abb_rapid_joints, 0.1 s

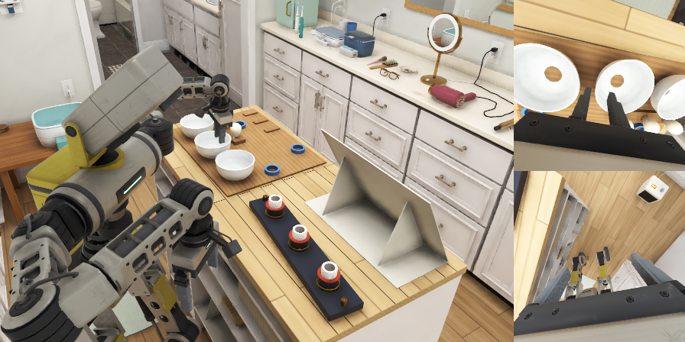R joints 110 46 -87 116 -69 100 -108, 360 -161 211, 0 0 -100, 0 -100 0, 110. L joints 87 139 -82 120 -92 98 28, 84 564 115, -10 9 -99, -73 67 14, 30. Torso joints 432. Base. Camera 669 -701 881, -28 79 -55, 94 33 0
T_ROB_R: MoveAbsJ [110.5,46.5,-86.6,116.3,-69.0,99.7,-107.9], vmax, fine, tool0;
T_ROB_R: g_MoveTo 110.0;
T_ROB_L: MoveAbsJ [87.2,138.9,-82.1,119.8,-92.2,97.8,27.6], vmax, fine, tool0;
T_ROB_L: g_MoveTo 29.8;
Set_torso [431.9];
Set_base [0.0,0.0,0.0];

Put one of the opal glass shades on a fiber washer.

T_ROB_L: MoveAbsJ [87.0,139.2,-82.2,119.7,-92.6,97.6,27.7], vmax, fine, tool0;
